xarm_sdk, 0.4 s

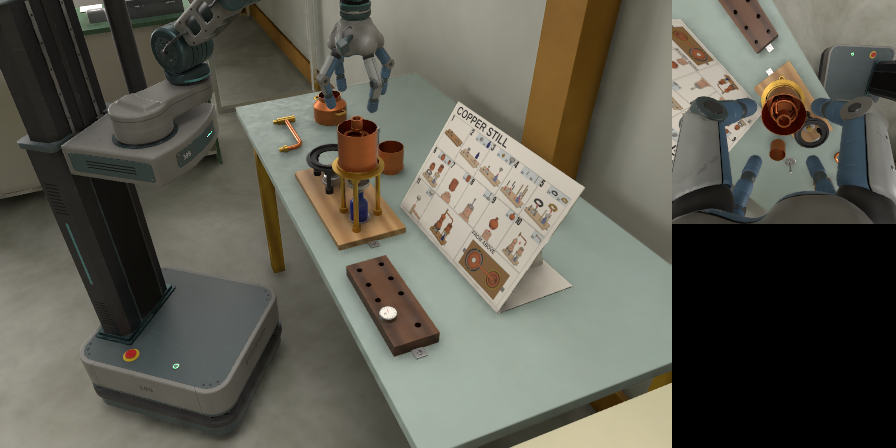R 584 40 1057, -1 1 -100, -73 68 1, 100, tips 0 -60 157, 60 0 157, 0 60 157, -60 0 157. Base. Camera 889 -1000 1534, -27 75 -60, 95 30 -4
arm.set_servo_cartesian([583.9, 39.7, 1057.0, 179.4, 0.0, -132.9])
arm.set_gripper_position(533)
arm.move_thumb(0.0, -59.5, 157.1)
arm.move_index(59.7, 0.0, 157.3)
arm.move_middle(0.0, 60.0, 157.4)
arm.move_ring(-59.8, 0.0, 157.5)
base.move(0.0, 0.0, 0.0)

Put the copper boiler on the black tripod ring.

arm.set_servo_cartesian([590.4, 51.4, 1062.7, 179.2, -0.2, -132.1])
arm.move_thumb(0.0, -59.3, 157.1)
arm.move_index(59.3, 0.0, 157.3)
arm.move_middle(0.0, 60.8, 157.3)
arm.move_ring(-59.8, 0.0, 157.4)
